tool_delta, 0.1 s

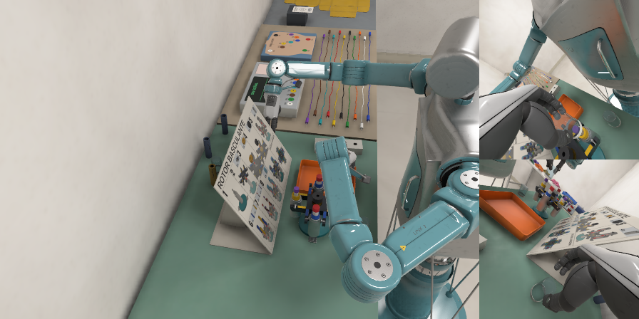R 70 941 1161, -1 100 -3, -29 -3 -96, 50, tips 15 14 124, 24 80 125, 6 80 125. L 238 817 771, 0 100 2, -45 2 -89, 30, tips 14 -23 124, 24 -68 125, 7 -68 125. Base. Camera 1020, -4 68 73, 100 6 0

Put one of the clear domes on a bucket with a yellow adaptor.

R500500500500500500501t500500500i500499500m500500500 L500501522500500500484t500491498i500505499m500505499 B500500500
